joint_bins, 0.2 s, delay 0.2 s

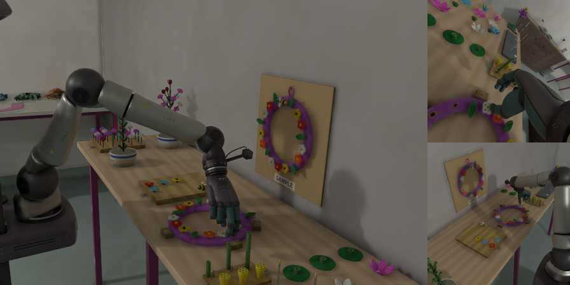R joints 57 35 30 83 -58 65 95, 453 -415 65, 0 0 -100, -22 -98 0, 37, tips 16 21 125, 24 73 126, 6 73 126, -10 40 66, -21 39 59. Torso joints 466. Base. Camera -92 -1206 557, 51 82 -26, 85 -52 3

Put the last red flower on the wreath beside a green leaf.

129 111 137 151 131 121 131 99 128 128 128 128 128 128 128 128 128 128 128 128 128 128 128 128 128 128 128
